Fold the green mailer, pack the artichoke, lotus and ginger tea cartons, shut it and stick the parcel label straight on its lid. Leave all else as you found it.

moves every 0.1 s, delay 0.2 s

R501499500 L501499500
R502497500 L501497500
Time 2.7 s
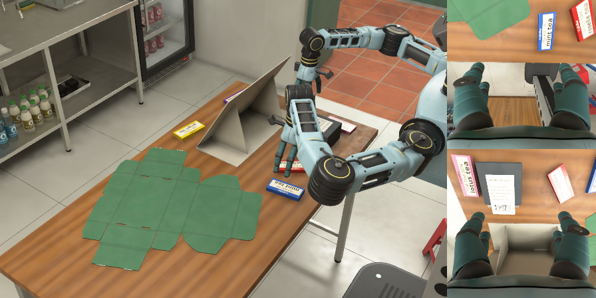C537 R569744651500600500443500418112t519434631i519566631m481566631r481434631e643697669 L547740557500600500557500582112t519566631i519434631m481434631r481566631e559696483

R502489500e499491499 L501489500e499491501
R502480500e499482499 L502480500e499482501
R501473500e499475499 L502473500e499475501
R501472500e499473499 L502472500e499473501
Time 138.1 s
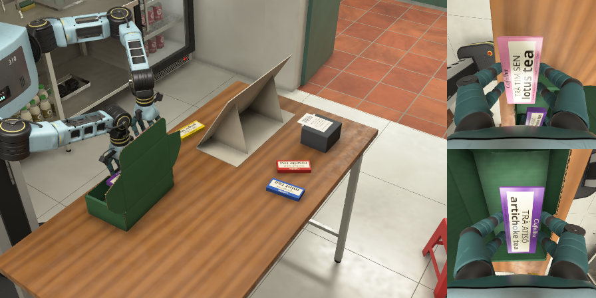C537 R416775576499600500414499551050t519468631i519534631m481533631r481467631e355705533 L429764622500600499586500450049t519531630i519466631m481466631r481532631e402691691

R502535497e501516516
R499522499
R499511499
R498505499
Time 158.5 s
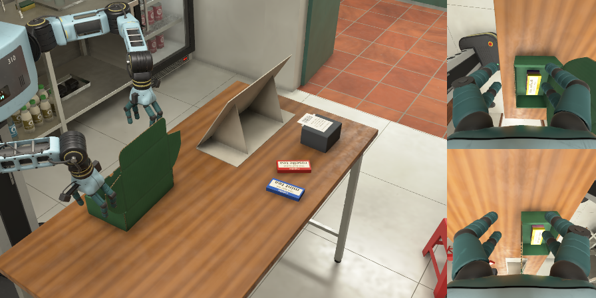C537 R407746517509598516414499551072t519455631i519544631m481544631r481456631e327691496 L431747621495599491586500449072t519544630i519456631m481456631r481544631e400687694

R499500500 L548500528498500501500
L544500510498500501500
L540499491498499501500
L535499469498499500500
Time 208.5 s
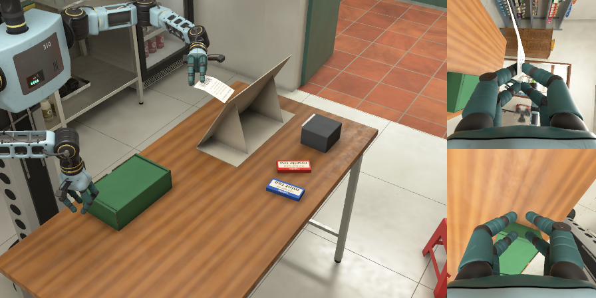C537 R391757525500600501403500522012t519486631i519514631m481514631r481486631e316690514 L472708616501521402501402479000t519506630i519495630m481494630r481504630e418695725

hold
hold
hold
hold
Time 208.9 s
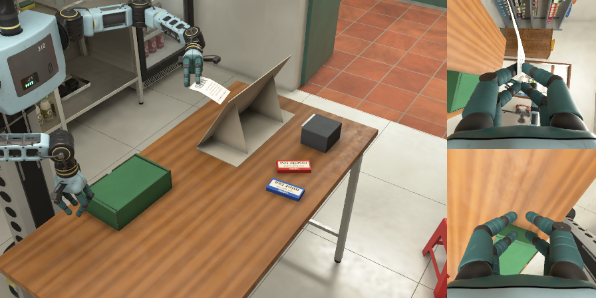C537 R390757524500600501402500522012t519486631i519514631m481514631r481486631e315690513 L471708616501520402501402480000t519506630i519495630m481494630r481504630e416695724

hold
hold
hold
hold
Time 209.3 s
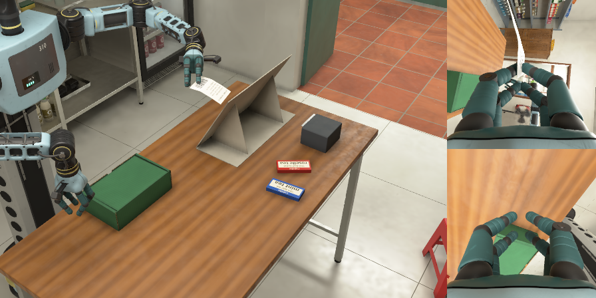C537 R390757524500600501402500522012t519486631i519514631m481514631r481486631e315689513 L470708616501520402501402480000t519506630i519495630m481494630r481504630e416695725

R503500506500504500500 L481508489501501505500
R507500511500509500500 L462516478502502509500t500483491i501529480
R509500515500512500500 L448523469503503513500
R510500516500513500500 L445524468503503513500
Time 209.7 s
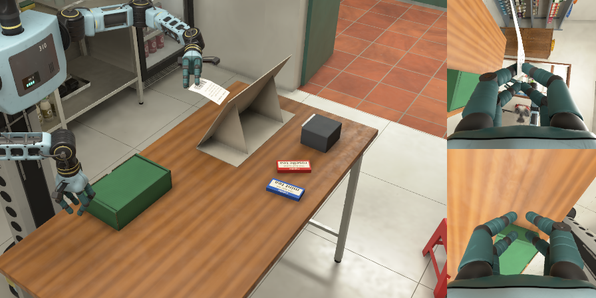C537 R391757525500600500404500526012t519486631i519514631m481514631r481486631e316690513 L465711613499521402506402479000t519506630i519496630m481494630r481504630e416696725

R510500517500513500500 L445525467503504514500
R511500517500512500500 L445525467503504514500
R510500517500512500500 L446526468504504514500
R510500516500513500500 L446528469504504514500
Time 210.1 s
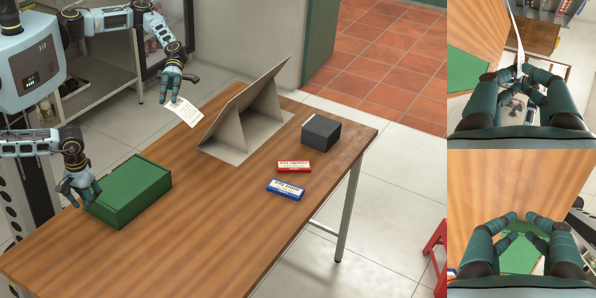C537 R395757531500600500409500541012t519486631i519514631m481514631r481486631e322690514 L446720601491524403521406475000t519506630i519496630m481494630r481504630e417697722

R510500516500513500500 L448531470504504514500e511506477
R510499515500512499500 L449533470504504515500
R508499513500509499500 L451537471504504516500
R505499509500506500500 L453539472504504516500
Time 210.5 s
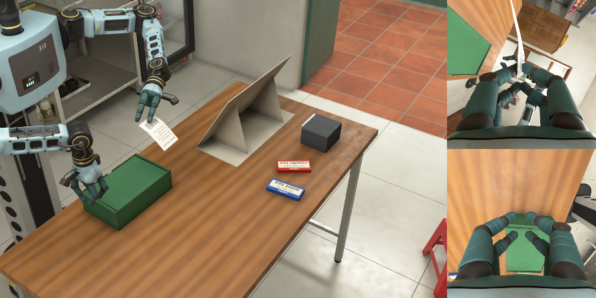C537 R399757537500600500416500555012t519486631i519514631m481514631r481486631e327690515 L428731589482526405536412469000t519506630i519496630m481494630r481504630e421700715

L457537475503503515500
L462532478503503513500
L475521486
L487510494501501504500
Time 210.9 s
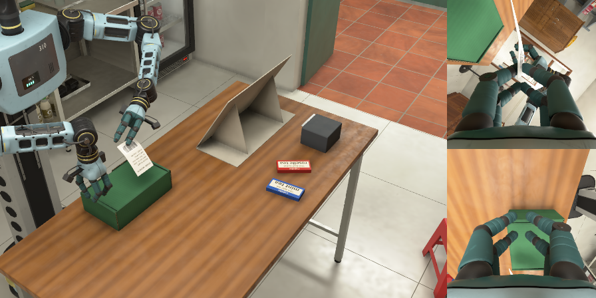C537 R401757539500600500419500559012t519486631i519514631m481514631r481486631e329690516 L412744580473526407550421464000t519506630i519496630m481494630r481504630e423708705

L496503500
hold
hold
hold
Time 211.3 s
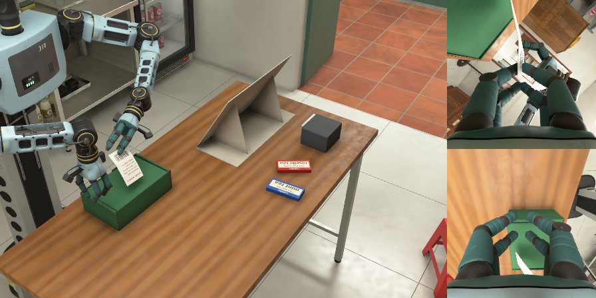C537 R401757539500600500419500559012t519486631i519514631m481514631r481486631e329690516 L409747578472525408553424463000t519506630i519496630m481494630r481504630e422710702

hold
R499500501 L499503501504502497500
R499500503 L499508501507504495500
R503501507 L498516501508504494500
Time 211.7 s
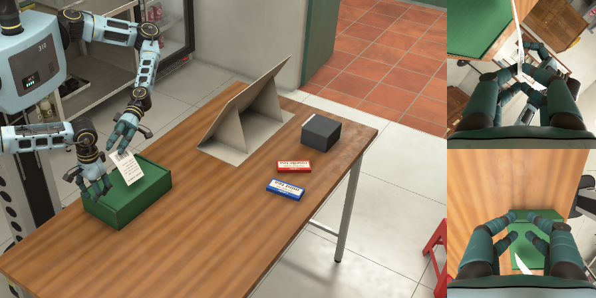C537 R401757539500600500419500559012t519486631i519514631m481514631r481486631e329690516 L409747578471527408552424462000t519506630i519496630m481494630r481504630e423709702

R508503512 L498522501507503495500
R517506522e525501510 L496525504
R526509532500501499500e534502515 L493525506
R534512543e544504522 L491524508
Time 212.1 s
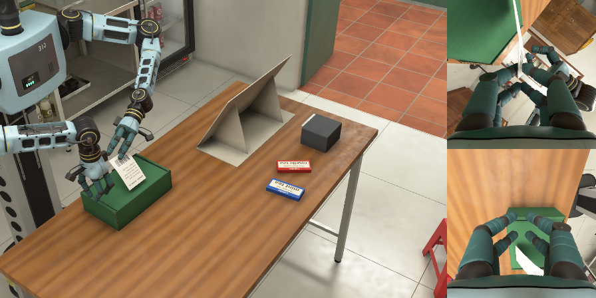C537 R403759542499600500419499559012t519486631i519514631m481514631r481486631e332690517 L409754578469536412546424453000t519506630i519496630m481494630r481504630e424706699

R538514549 L490523508
R539515550 L491521507
R536516546 L492519505
R527516536 L495512503
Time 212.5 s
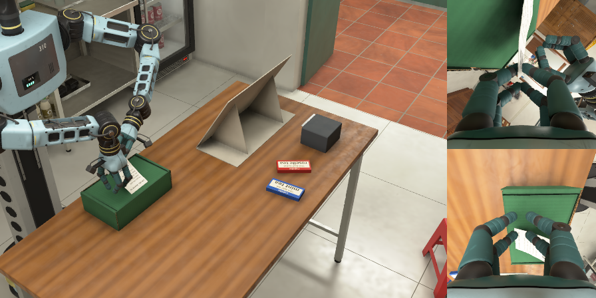C537 R416764558499600500420499560012t519486631i519514631m481514631r481486631e348692526 L406763581470536412546424453000t519506630i519496630m481494630r481504630e423712700

R517517525 L496506502
R506518515
R500518508
R497517503
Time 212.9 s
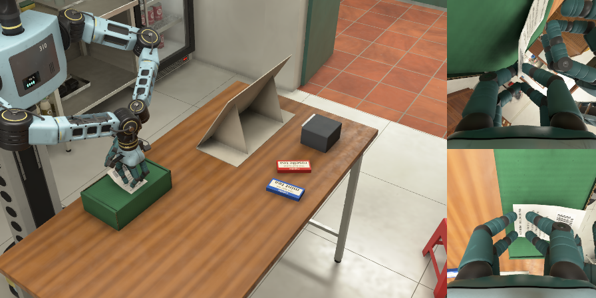C537 R424770568500600500420500560012t519486631i519514631m481514631r481486631e357697535 L405766582470536412546424453000t519506630i519496630m481494630r481504630e422715700

R497514502
hold
R497508501 L499500500500501500500
hold
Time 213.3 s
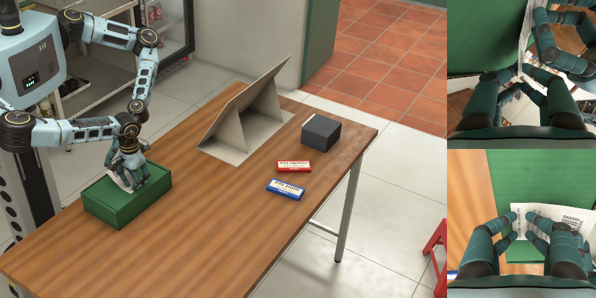C537 R424773569501600500420501560012t519485631i519514631m481514631r481486631e357698535 L405766582470536412545424453000t519506630i519496630m481494630r481504630e422715700

hold
Rt500501500
Lt500487493i501523485m500522487r500478486
Rm500501501 Lt500495498i500508496m500508496r500492496
Rr500501500 Lt500501500i500499500m500499500r500501500
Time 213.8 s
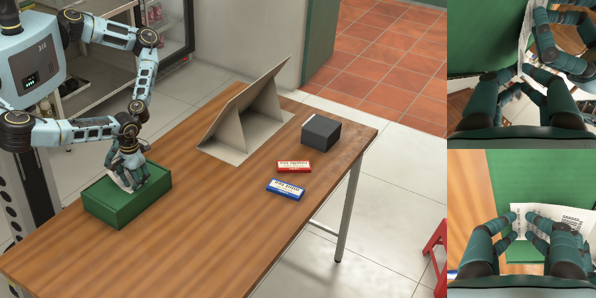C537 R423773569501600500420501560012t519485631i519514631m481514631r481486631e357698535 L405766582469536412545424453000t519506630i519496630m481494630r481504630e422715700

Lt500503500i500497500m500497500r500503500
Ri500501501 Lt500505500i500495500m500495500r500505500
Lt500509500i500489500m500493500r500509500
Rt499502501 Lt500507501i500488500
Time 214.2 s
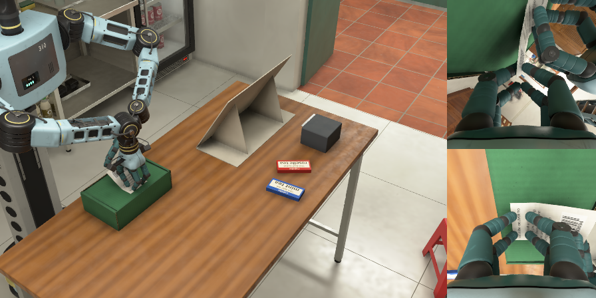C537 R424773569501600500420501560012t519485631i519514631m481514631r481486631e357698535 L404766582469536412545424453000t519509630i519493630m481491631r481507631e422715700

Rr500501501 Li500488500r500507500
Li500491500
Ri500501500 L499499501m500498500
hold
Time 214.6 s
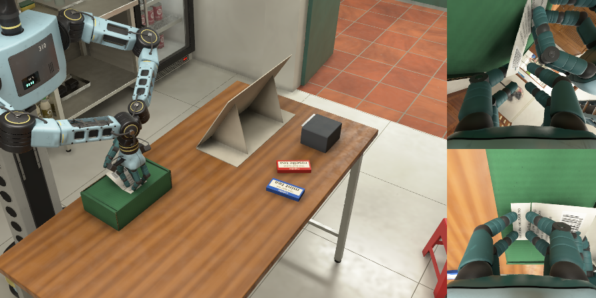C537 R424773569501600499420501560011t519487631i519514632m481515631r481487631e357698535 L405766581469536412545424453018t519516631i519482631m481485631r481515631e422715700

Rr500499500 Li500498500
Rm500499500 Li500500501
Rt499500500i500499500r500498500
L498499502i500502500
L493499505i500502500
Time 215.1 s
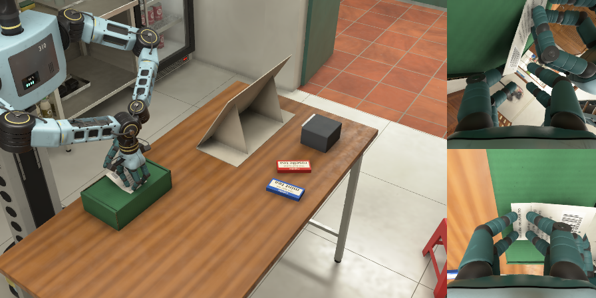C537 R424773569501600499420502560012t518487631i519515631m481514631r481487631e357698535 L404766582469536412545424453020t519516631i519480631m481484631r481516631e422715700

L485498511i500502500
Rt500499501 L472496521i500501500
Rm500499500r500498501 L463495529
R500507498500500500500 L467494537i500499500
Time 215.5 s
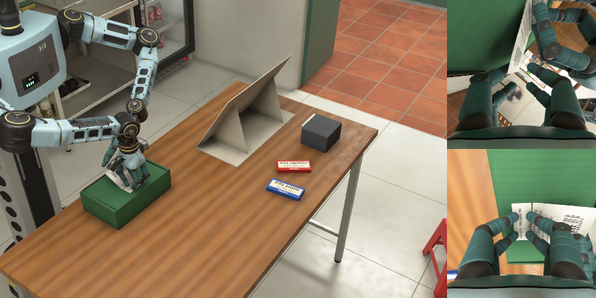C537 R423773570500600500420500559013t518488631i519517632m481516632r481486631e357698535 L401766584470536412545424453015t519516631i519485631m481484631r481516631e421714703

R499507498t501499500i500494499m500497499r500501500 L480495542
R498501500i500494499r500501500e499497499 L504497544
R495495501i500495500e497494496 L521500543
R486493508i500495500e495491493 L531501544
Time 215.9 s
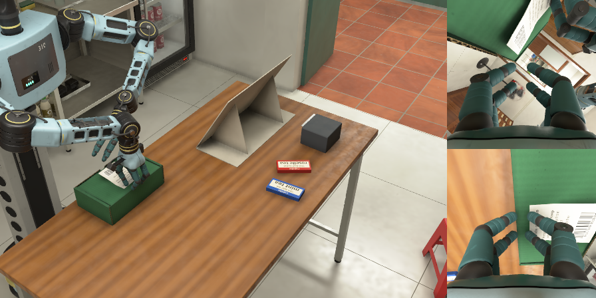C537 R423773570499600500420499560013t519486632i519515631m481513631r481486631e357699536 L394764598470536412545424453016t519516631i519484631m481484631r481516631e417712716

R476493516i500498501m500501501 L533500545e480488536
R473499519i500501501 L532499546
R479505515 L532499545
R488510508i500502500 L530500541
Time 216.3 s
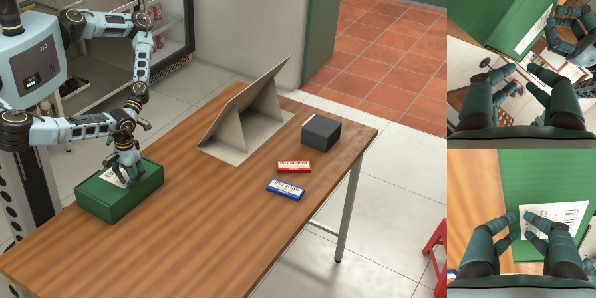C537 R417772574500600500420500560010t519486631i519512631m481513631r481486631e355696533 L405764614469536412545424453016t519516631i519484631m481484631r481516631e410708729

R495511502 L527500534
L517500522
R497507500
R497501501t499500500i500501500r500499500
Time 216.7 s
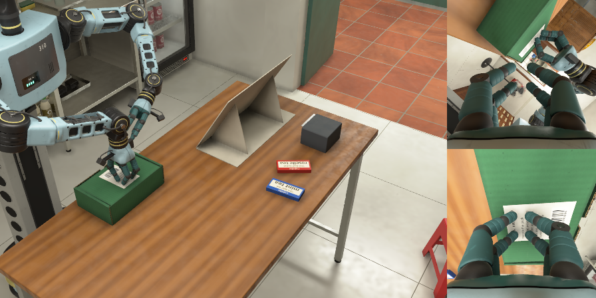C537 R414773576501600500420501560011t519486631i519513631m481514631r481487631e355697532 L414764626469536412545424453016t519516631i519484631m481484631r481516631e405705735

R495496502
R488495507
R483496511
R484504510
